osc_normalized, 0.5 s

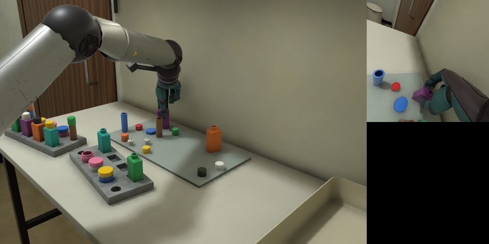R 750 144 65, 0 1 -100, 71 70 0, 22, tips 15 27 124, 24 63 126, 6 65 125, -10 40 66, -21 39 59. Base. Camera 32 -572 430, 70 61 -37, 66 -75 1

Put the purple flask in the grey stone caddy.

[0.000, 0.000, 0.000, 0.000, 0.000, 0.000, 0.91, 0.003, 0.074, -0.027, -0.002, -0.045, -0.017, -0.005, -0.049, -0.017, 0.000, 0.000, -0.033, 0.003, 0.000, -0.025, 0.000, 0.000, 0.000]
